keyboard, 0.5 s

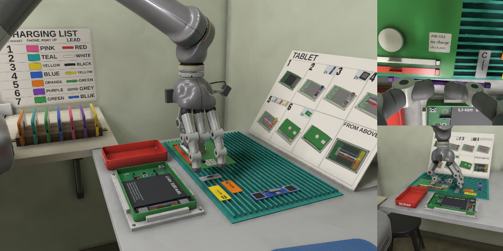R 9 294 725, 1 100 -3, 36 -3 -93, 12, tips 0 -20 159, 30 96 175, 0 16 161, -30 97 176. Camera 1152, 0 31 95, 100 0 0

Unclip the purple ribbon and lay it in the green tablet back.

> d44 f13 w77 k1 e1 x12 thumb 0 -1 1 index 0 11 -6 middle 0 2 1 ring 0 11 -7
